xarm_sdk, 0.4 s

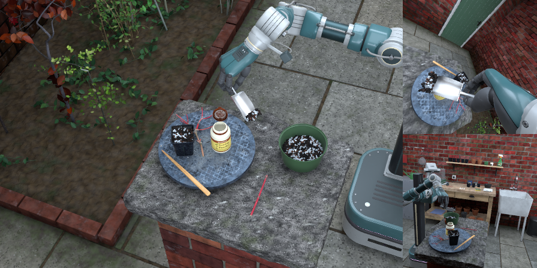R 434 -566 238, 6 -18 -98, 81 -57 15, 5, tips 16 35 124, 25 55 126, 6 56 125, -10 43 56, -22 42 51. Camera 1463 -123 1416, -55 -30 -78, -40 91 -7
arm.set_servo_cartesian([434.4, -565.9, 238.2, 171.1, 6.7, 54.0])
arm.set_gripper_position(48)
arm.move_thumb(15.9, 35.3, 124.1)
arm.move_index(24.6, 54.9, 125.7)
arm.move_middle(6.5, 56.4, 125.1)
arm.move_ring(-10.0, 43.1, 55.6)
arm.move_little(-21.8, 41.7, 50.9)

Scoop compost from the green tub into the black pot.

arm.set_servo_cartesian([459.2, -660.5, 253.3, 171.8, 8.5, 48.9])
arm.set_gripper_position(0)
arm.move_thumb(18.5, 52.0, 118.4)
arm.move_index(21.6, 44.7, 121.9)
arm.move_middle(5.9, 49.3, 121.4)
arm.move_ring(-10.2, 43.4, 55.5)
arm.move_little(-21.3, 41.3, 51.8)
